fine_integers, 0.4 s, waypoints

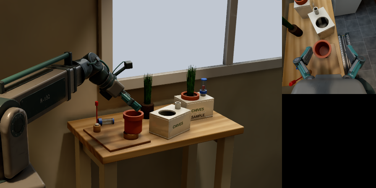R 612 329 152, 73 -4 -68, -10 -99 -4, 96. Camera -118 -1067 723, 45 83 -32, 88 -47 2
61206,32912,15188,28755,-1692,12526,9599

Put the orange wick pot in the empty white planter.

61222,35885,14584,28767,508,12774,9600
